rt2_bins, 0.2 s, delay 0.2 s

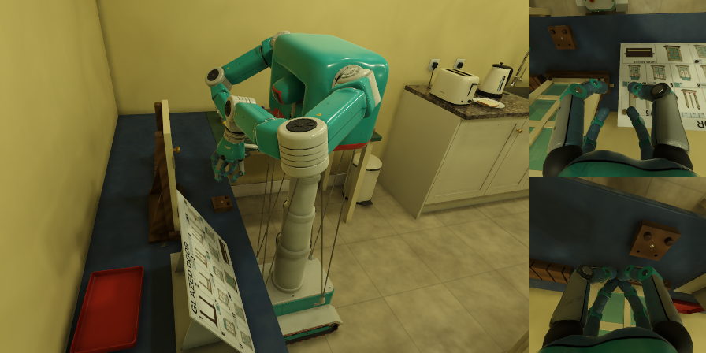R 334 -107 879, 38 0 -93, 50 84 20, 7, tips 0 -11 120, 8 0 119, 0 9 119, -9 0 118. L 368 187 1066, 17 -7 -98, -67 72 -17, 42, tips 0 27 123, 27 0 123, 0 -28 123, -28 0 123. Base. Camera 522 967 1585, -28 -79 -55, -95 29 7

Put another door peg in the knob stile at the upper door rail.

0 126 139 118 130 152 115 209 128 128 128 128 128 128 128 128 128 128 128 128 119 156 109 123 121 128 170 128 128 128 128 128 128 128 128 128 128 128 128 128 128 128
